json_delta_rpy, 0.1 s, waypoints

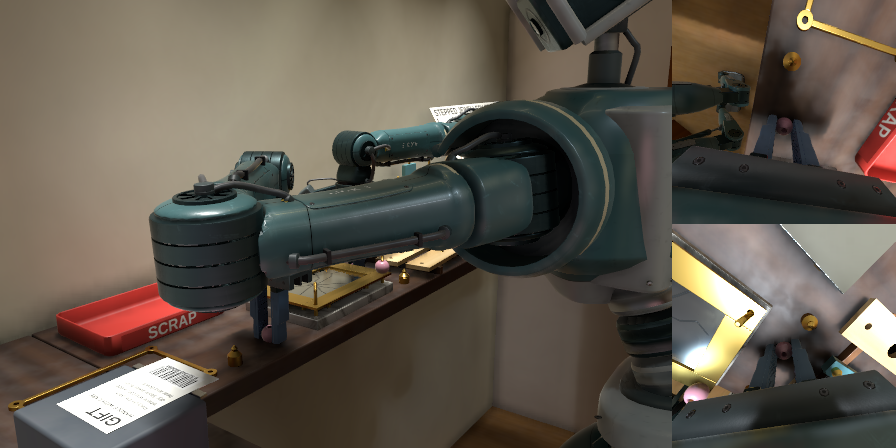R 434 -32 865, 0 0 -100, 79 -62 0, 22. L 356 271 865, 1 0 -100, 100 5 1, 21. Base. Camera -194 821 1191, 60 -76 -23, -79 -62 -2

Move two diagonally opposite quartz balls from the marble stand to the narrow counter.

{"right": {"position": {"x": 0.1, "y": 0.2, "z": -0.5}, "grip": 0.32}, "left": {"position": {"x": 0.3, "y": -0.3, "z": -0.6}, "grip": 0.33}, "base": {"forward": -0.3, "left": -0.1, "turn_left": 0.0}}
